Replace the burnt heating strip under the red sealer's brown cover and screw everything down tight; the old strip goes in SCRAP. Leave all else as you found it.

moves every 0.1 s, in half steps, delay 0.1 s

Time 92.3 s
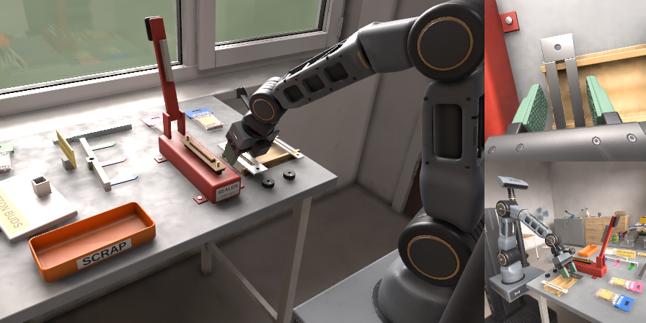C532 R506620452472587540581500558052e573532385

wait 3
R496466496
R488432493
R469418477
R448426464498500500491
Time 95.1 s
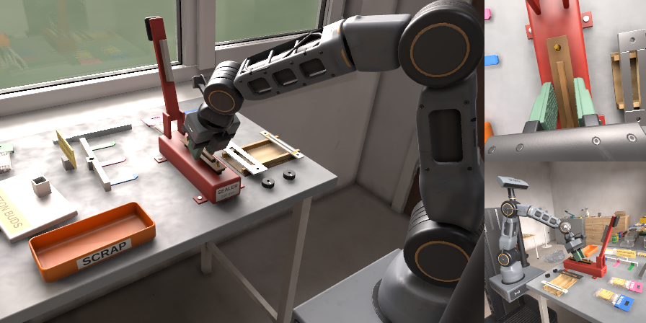C532 R484608436472587539581500559025e567532382

R502470500
R508472506
R527480521
R548490536
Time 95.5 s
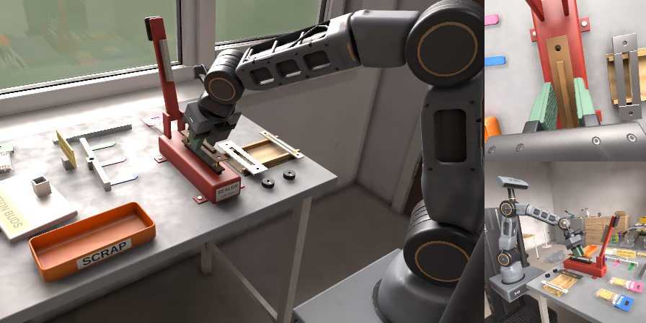C532 R485603437472587540581500559025e570532381

R566498551
R581500558
R587502564500502500500
R585506562
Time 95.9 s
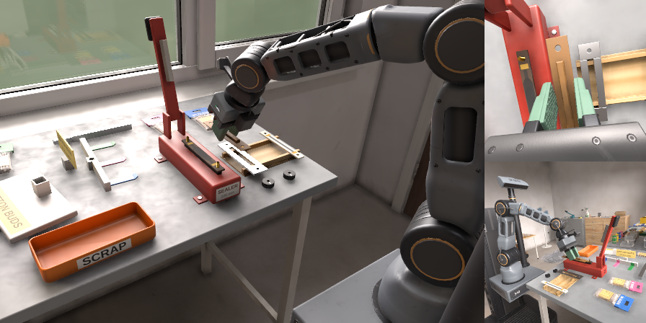C532 R499602447471587539581500559025e577530380

R573530555
R558556543
R539562528
R523550515
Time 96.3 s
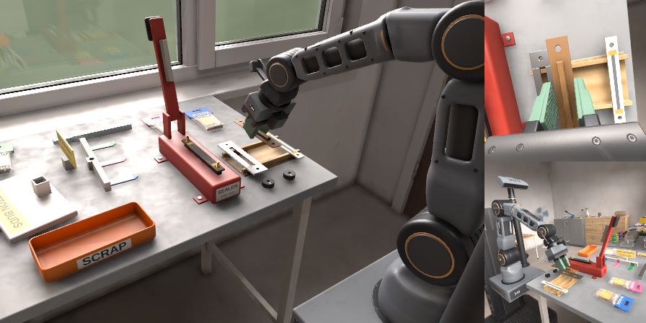C532 R515608459472587540581500558025e579530381

R508528506
R502510502
hold
hold
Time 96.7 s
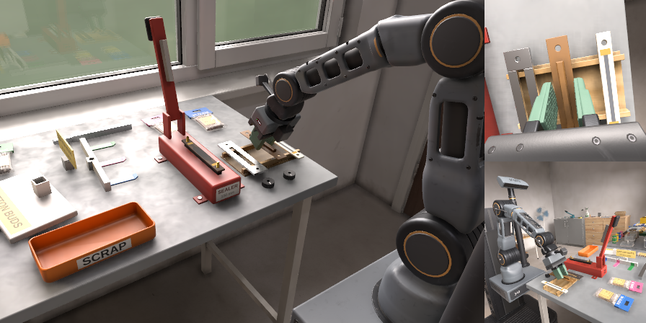C532 R518615461472587540581500558025e578531384

R498510498
R498522498
R500524500
R502518500
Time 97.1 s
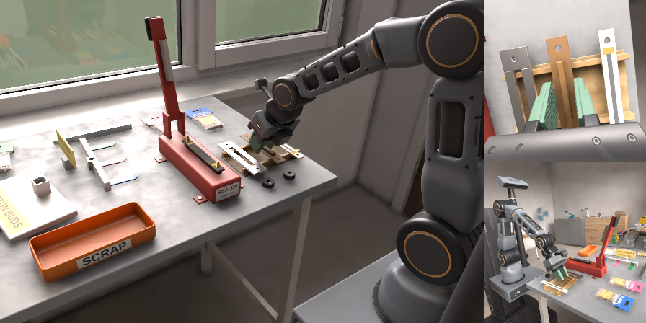C532 R518618460472587540581500558025e577531385

hold
R500502500
hold
hold
R500502500500500500515
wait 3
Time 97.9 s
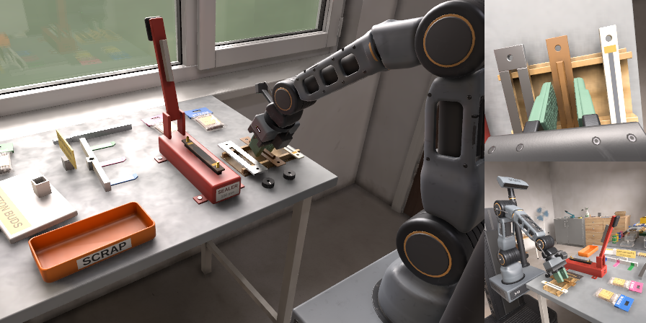C532 R518620460472587540581500558025e576531386

hold
hold
hold
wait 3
R496472498
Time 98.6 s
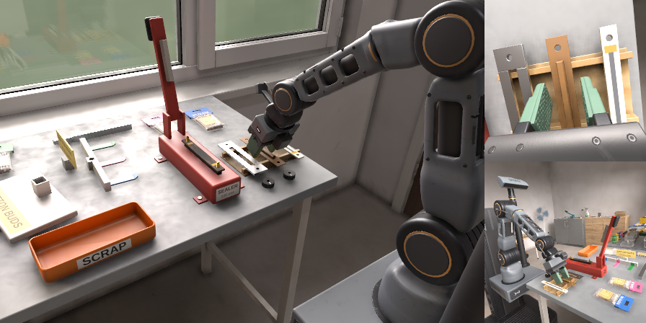C532 R518620460472587540581500558040e576531386

R490444492
R473430479
R457432468500500500497
R440448457
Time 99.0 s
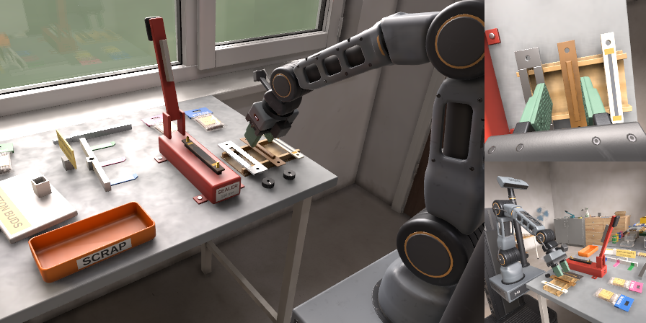C532 R515610458472587540581500558040e579530382

R430468449498500500495
R423484443
R423496443500498500500
R425502445
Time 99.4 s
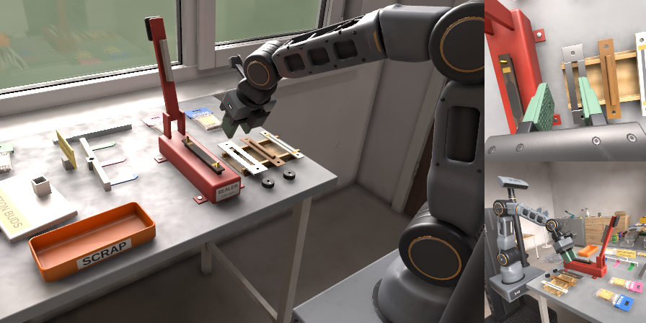C532 R500602448472587539582500558035e577530380

R434504451500500500497
R452514464
R471526479
R488532491
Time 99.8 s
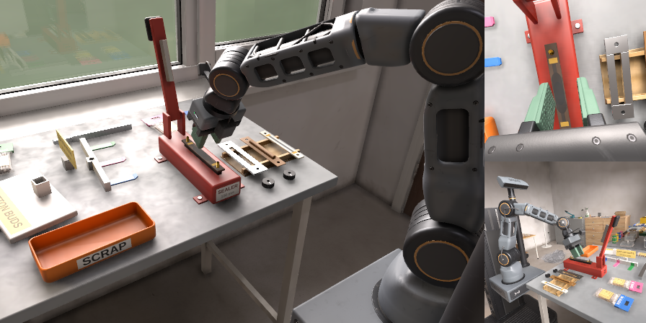C532 R486603437472587540581499558032e570532381

R498532498
R502522500
hold
hold
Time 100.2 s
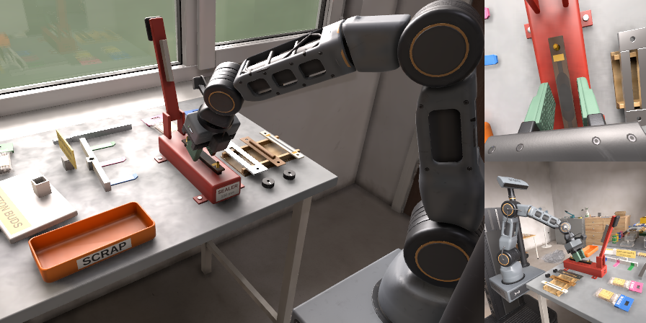C532 R485609436472587539581500558032e567532382

hold
hold
R498500500500498500468
hold
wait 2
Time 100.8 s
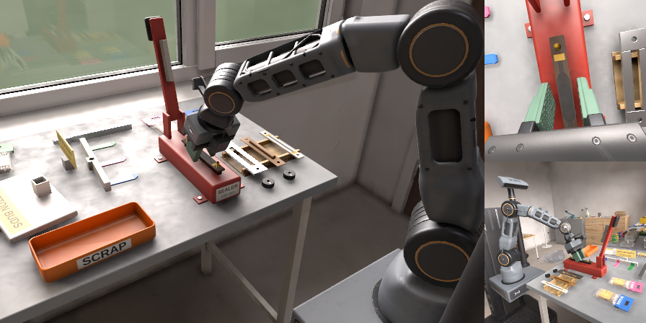C532 R484609436471587539581500559032e567532382

hold
hold
R500496500
R500486500
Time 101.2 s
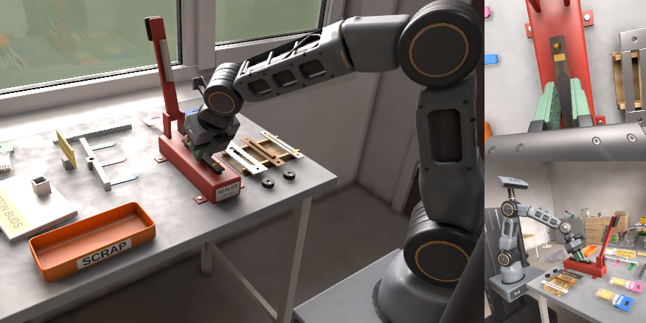C532 R484609436471587539581500559017e567532382

R500474500
R500470500
R498472496500498500500
R489482486500490500500
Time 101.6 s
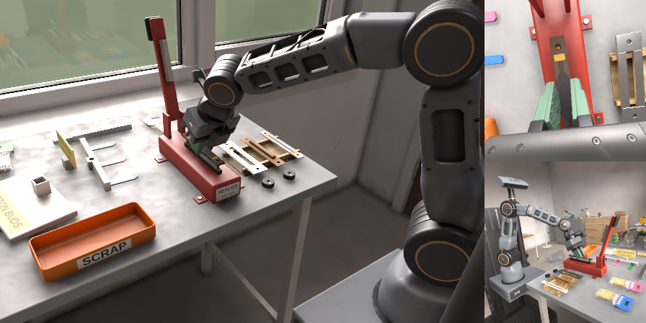C532 R484605436471587539581500559017e569532381

R479490471500478500500
R464496452500466498500
R449498434500456498500
R440496423498448498500
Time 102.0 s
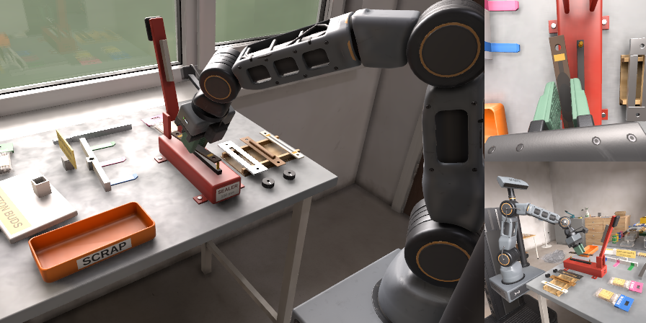C532 R480602430466588534570499571017e569532380

R438492419498440498500
R436494415498436498500
R436500411498438498500
R440508415500436498500
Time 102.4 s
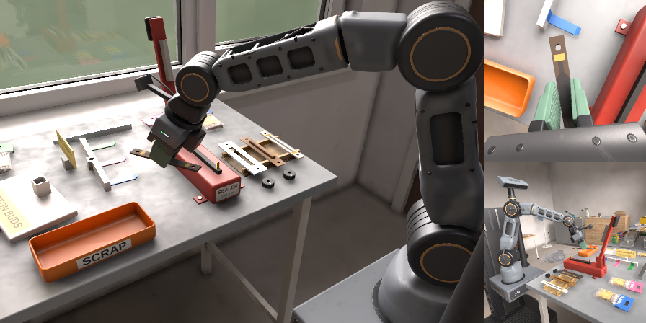C532 R466601412457589517534498594017e564533379

R448514422500434498500
R453520426498434498500
R455524426498436496500
R455526428498436496500
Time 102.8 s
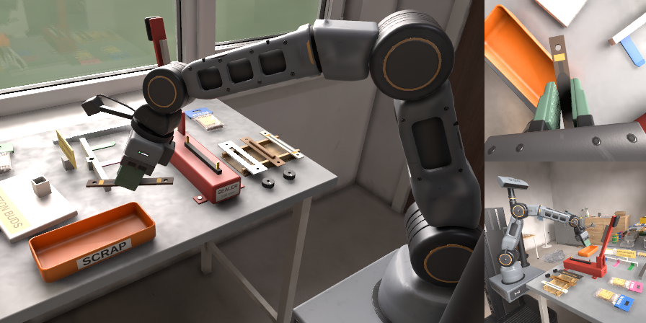C532 R454603395456590496486498599017e555537379

R459526434498440498500
R470522447498452498500
R480514463500466500500
R489506480500482500500
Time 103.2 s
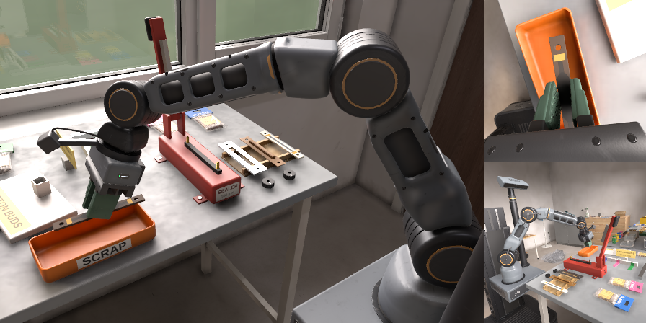C532 R445609381464591477446500584017e543543379

hold
hold
hold
hold
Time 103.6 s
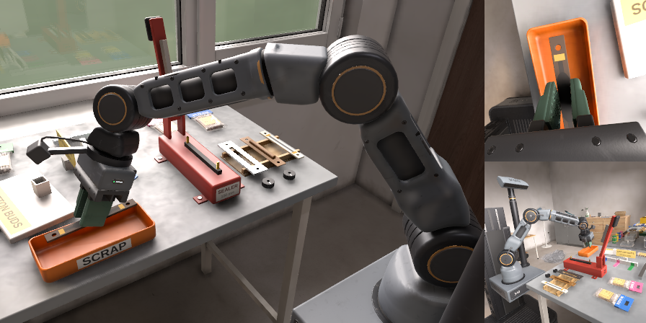C532 R444609378466591474439500579017e541545379

R498518498
R498534496500498500500
R498538496
R500532498
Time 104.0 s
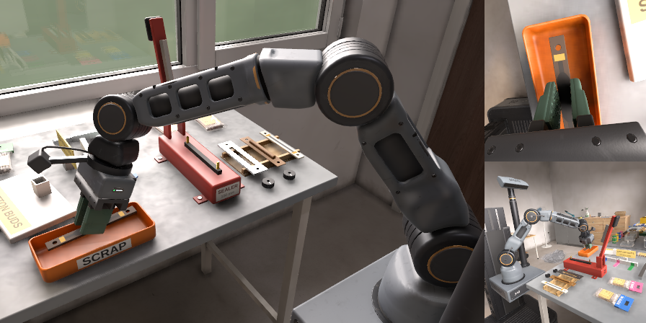C532 R443614378467591474438500579017e540546379

R500532500
R500528500
R500516500
hold
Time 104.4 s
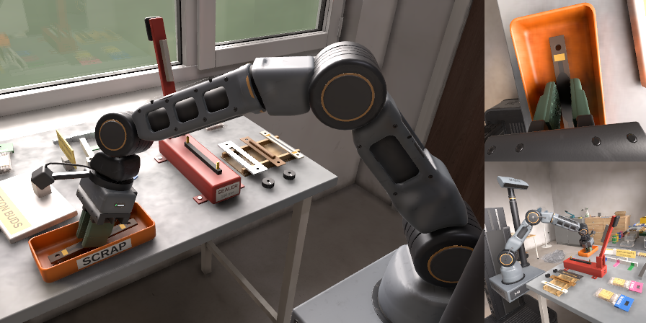C532 R443621377467591474438500579017e538547379

hold
R500500500500500500513
hold
hold
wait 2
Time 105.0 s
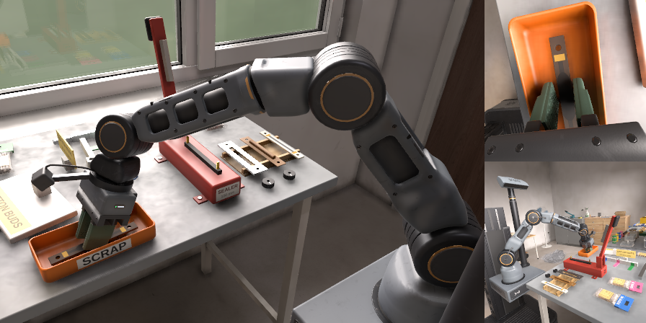C532 R443621377467591474438500579027e538548379

hold
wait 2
R504468504
R510436510500502500500
R529426529500516502500
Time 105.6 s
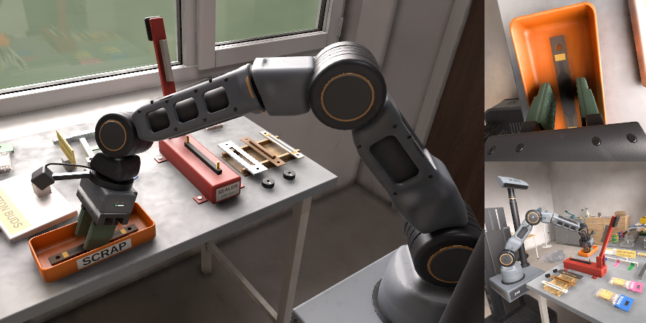C532 R443618378467591474438500579030e539547379

R548436548500530502500
R567450565500542502500
R573466575500548502500
R578474579500552500500
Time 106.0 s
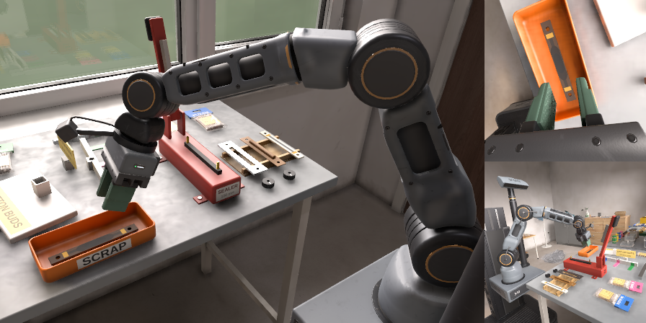C532 R453604387460590482456499590030e552538379

R580478579500552500500
R580482581502552502500
R580484581502550502500
R580488581500546500500
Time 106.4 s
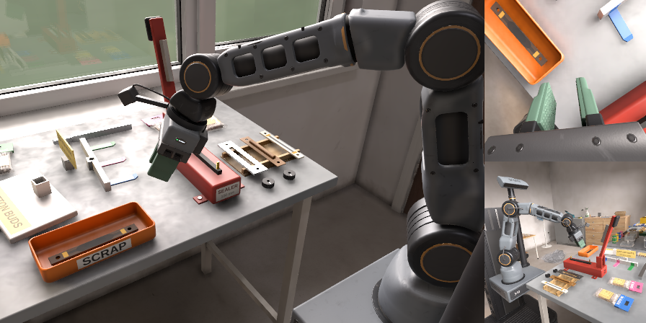C532 R471599404455589498493499600030e569532378

R582490580500542500500
R582496582502540502500
R582500580502540502500
R580506581500540500500
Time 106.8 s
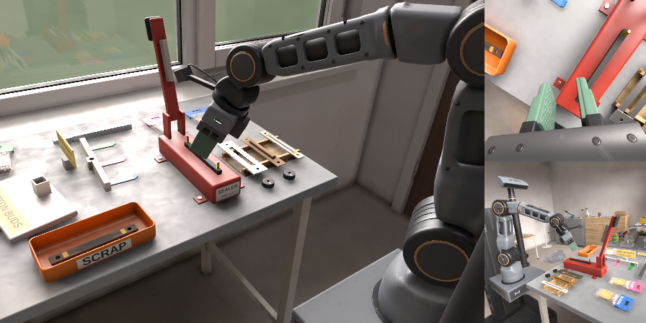C532 R489597422455588513526499597030e581529376

R582510582500540500500
R582518582502538500500
R582524580502536500500
R580530579500534500500
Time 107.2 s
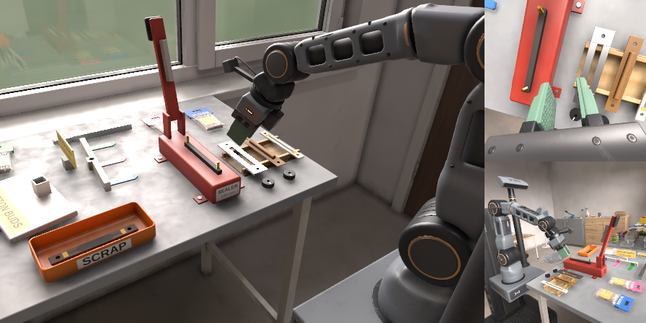C532 R507600439460588526553499585030e586529373

R577536577500534502503
R575540575500532500500
R571538571500530500500
R559530557502526500500
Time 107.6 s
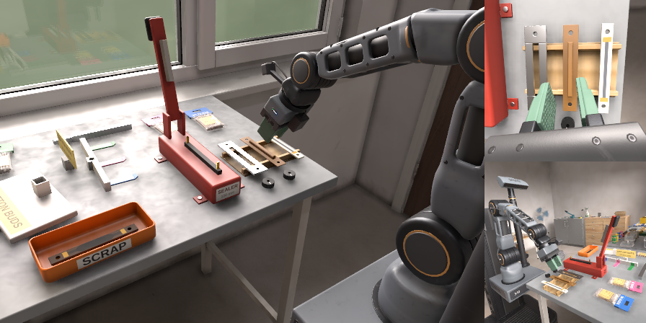C532 R524607455467588535572500569031e585529376

R542522540502518500500
R521512521
R508506508500504500500
hold
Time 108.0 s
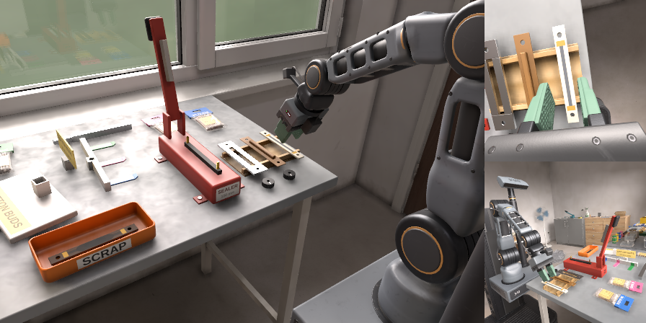C532 R533612464471587539581500559033e584529379

hold
R489510513
R479522525500498498500
R481526523
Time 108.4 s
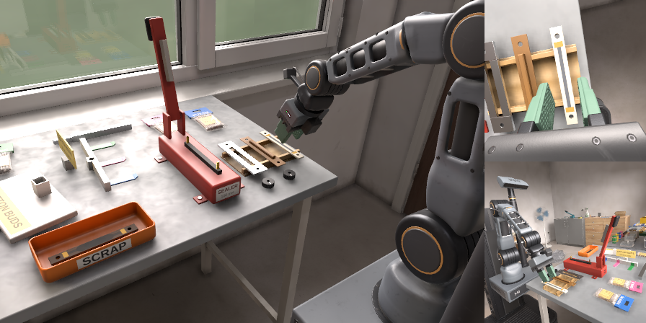C532 R533612465471587540582500558033e583530381

R489522513
R494520506
R498520504
R500512500
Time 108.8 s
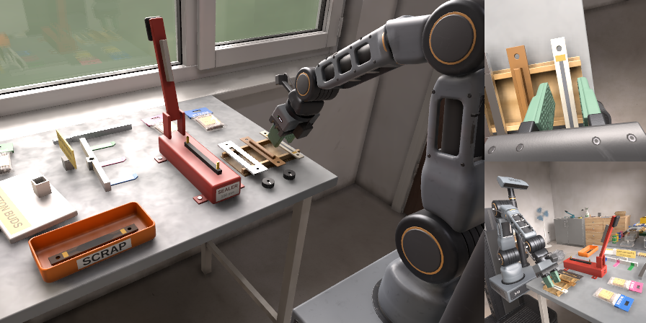C532 R530618469472587539581500558033e579531387

hold
hold
R502500500500500500467
hold
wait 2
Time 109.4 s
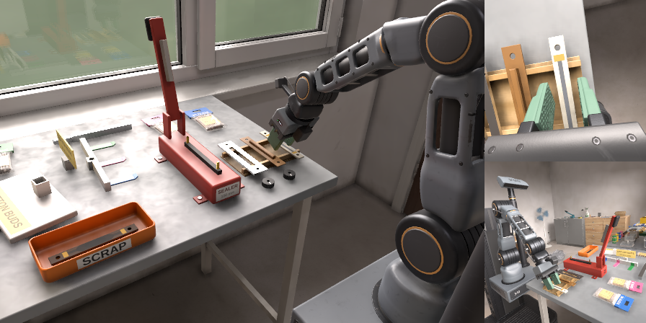C532 R530619469472588539581500558033e579531388

hold
hold
hold
hold
hold
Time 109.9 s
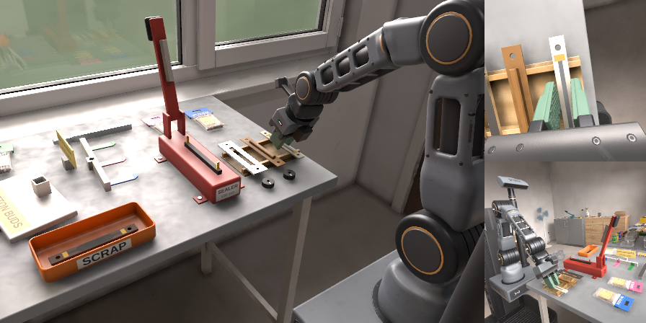C532 R530619469472588539581500558017e579531388

hold
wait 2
R496470498
R488438493
R475420481
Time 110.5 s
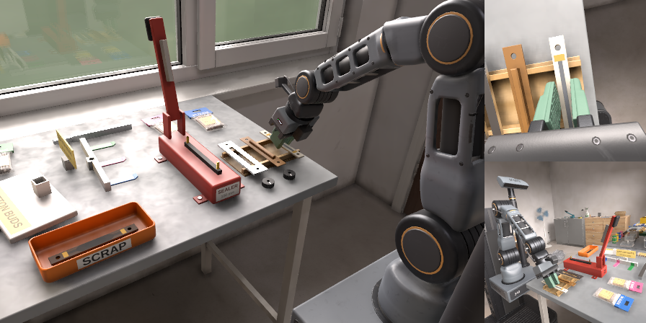C532 R530617469472587539581500558017e580531386

R459424470
R438448455
R421478443
R413496438
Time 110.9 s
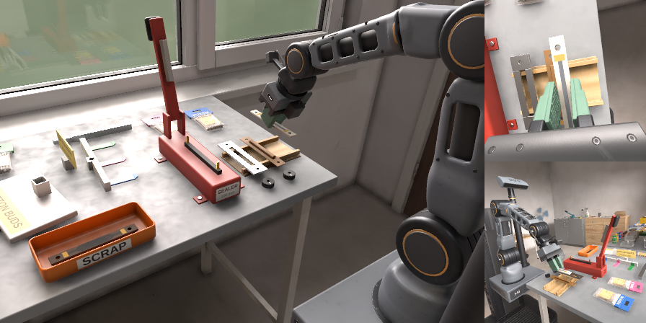C532 R521602462472587540581500558017e582530380

R413500436
R413500436
R415502438
R423504443
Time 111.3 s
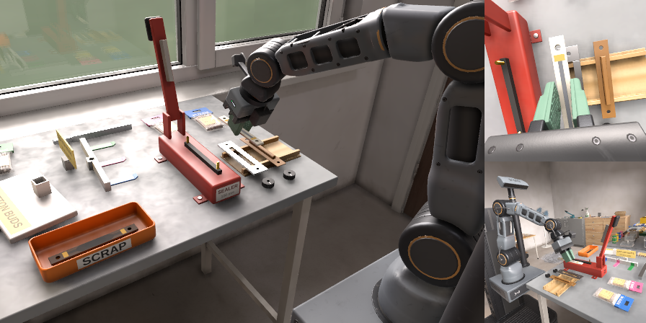C532 R502601449472587540581500558017e578530380

R436504451
R450508462
R461512474
R479508485
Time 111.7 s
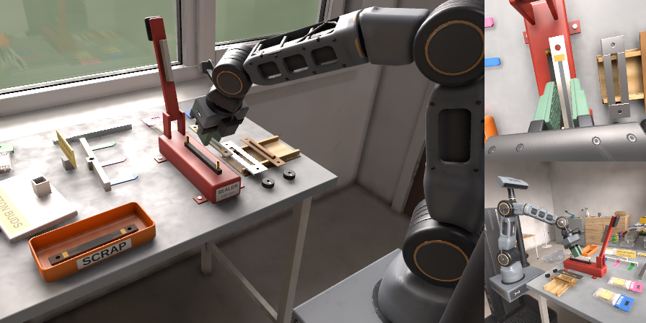C532 R487602438472588539581500558017e571531381

R494504494
hold
hold
hold
R502504500
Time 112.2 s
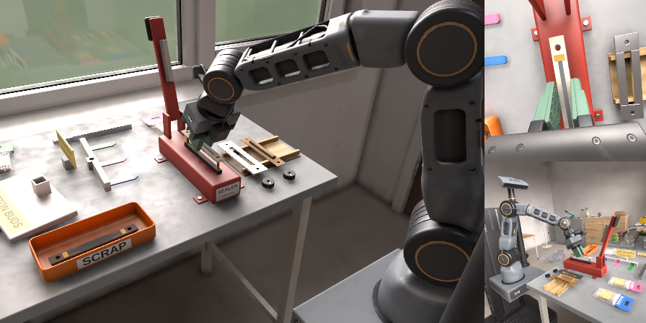C532 R484603436471588539581500558017e569532381

R504508500
R502508500
R500506500
R500506502
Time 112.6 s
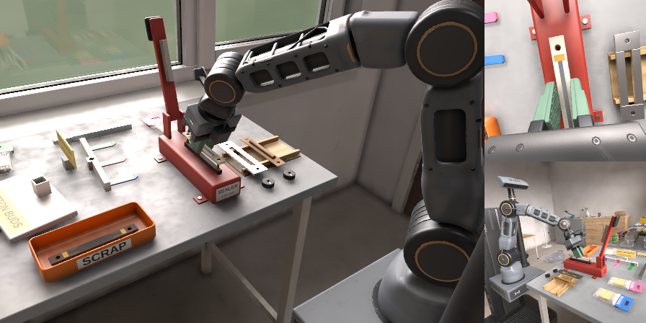C532 R485605436471587539581500558017e569532381

R498504504
R498502504
R498502504
R498504502502498500500
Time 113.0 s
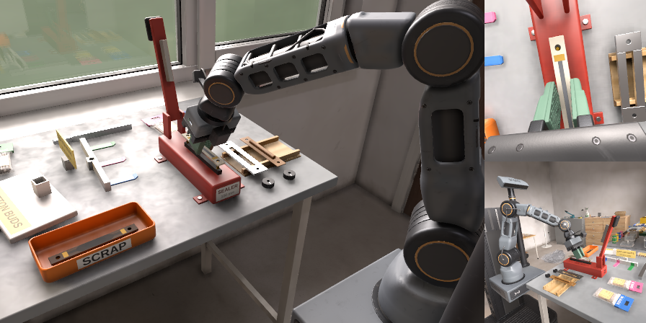C532 R484606436472588539581500558017e568532382

R500510500
R500514500
R502514500500500500500
R502512500
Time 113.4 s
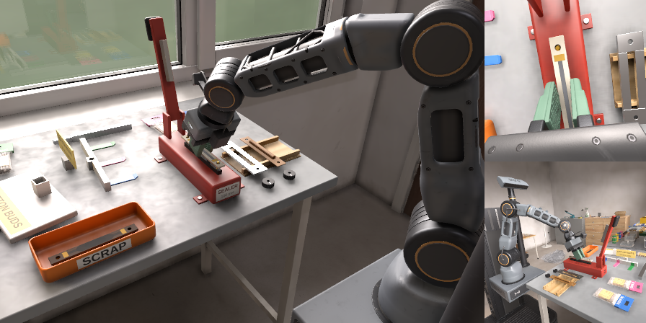C532 R484607436471587539581500559017e568532382

R500510500
R500506500
hold
hold
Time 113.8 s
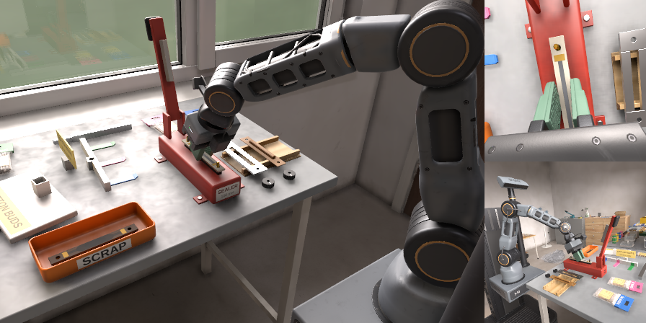C532 R484609436471587539581500559017e567532382

R500502500500500500515
hold
hold
hold
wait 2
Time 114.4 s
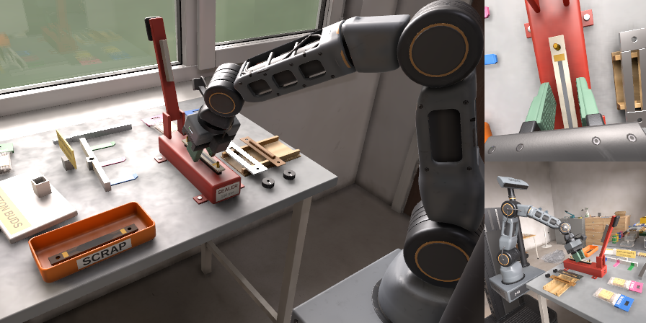C532 R484610436471587539581500559032e567532382

hold
hold
R502472502
R508448506
R535454518
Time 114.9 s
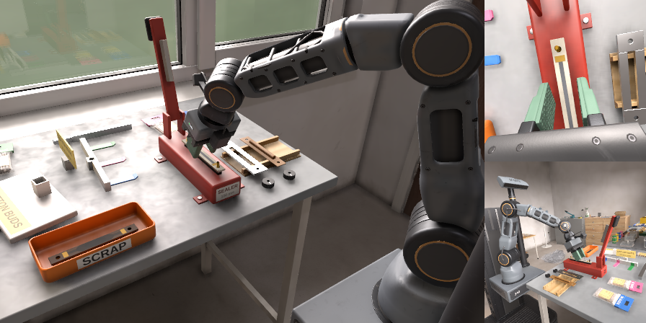C532 R485605437471587539581500559032e568532382

R564476537
R580490546
R582500548
R584506548
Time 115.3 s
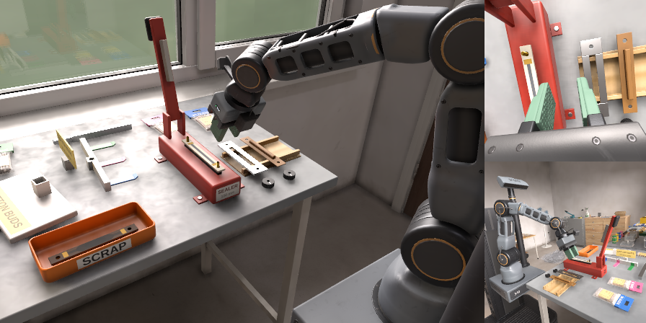C532 R499601444471587539581500559032e577530379

R582510546500500500505
R574526541
R563544531500502500508
R547546520
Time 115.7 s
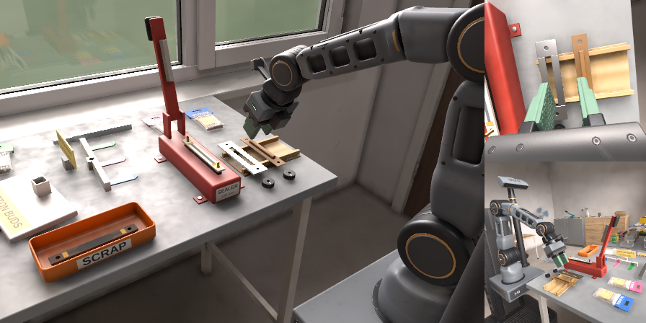C532 R516605454471587539581500559035e583529377

R531538511500502498500
R514522505
R504508502
hold
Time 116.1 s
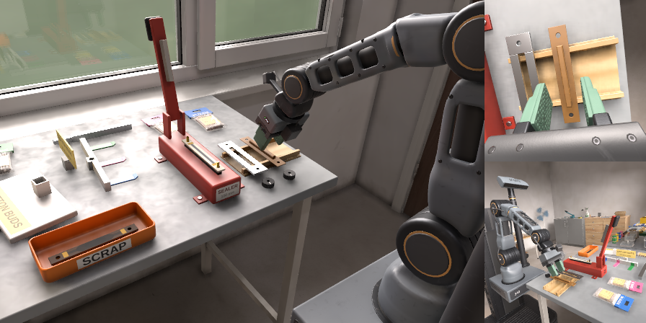C532 R522612456472587539581500558040e582529378

hold
R489510513
R479522525
R481526523
R491522514
